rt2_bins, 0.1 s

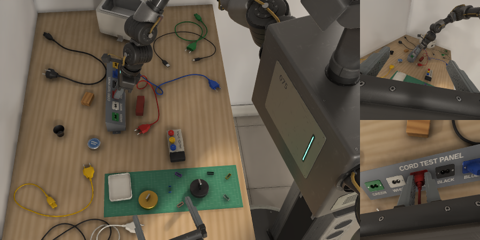R 443 -547 57, 41 -9 -91, -24 -97 -1, 19. L 452 65 366, 4 -100 -7, -100 -4 2, 110. Camera 540 442 1263, -18 -55 -82, -95 31 0

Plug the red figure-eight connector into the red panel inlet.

0 128 128 128 128 128 128 167 128 128 128 128 128 128 0
